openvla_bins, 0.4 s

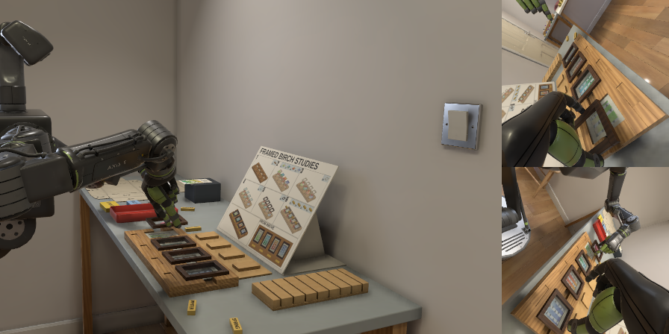R -182 111 1122, 34 87 37, -51 -16 84, 47, tips 15 4 125, 15 90 126, 6 43 74, -10 41 66, -21 39 60. L -257 154 1496, 23 93 30, -45 -17 88, 52, tips 15 -1 124, 15 -91 125, 6 -45 63, -10 -43 56, -22 -42 51. Base. Camera 461, 3 -99 -16

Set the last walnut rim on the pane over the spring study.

128 128 128 128 128 128 125 128 128 128 128 128 128 128 128 128 128 128 128 128 128 128 124 140 114 127 130 130 99 128 128 128 128 128 128 128 128 128 128 128 128 128 128 128 128 128 128
